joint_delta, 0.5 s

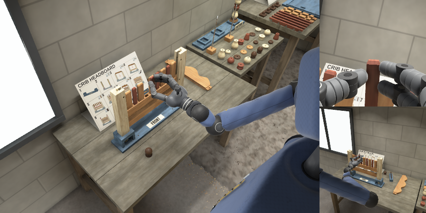R joints 47 52 -87 127 59 -35 111, 782 -145 1069, 96 25 10, 23 -96 16, 15, tips 0 -19 176, 15 18 178, -15 18 177. Torso joints 727. Base. Camera 26 359 1889, 55 -39 -74, -57 -82 1

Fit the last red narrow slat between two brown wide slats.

R472445516451565519539485t500513495i500492497m500490497 B500500500
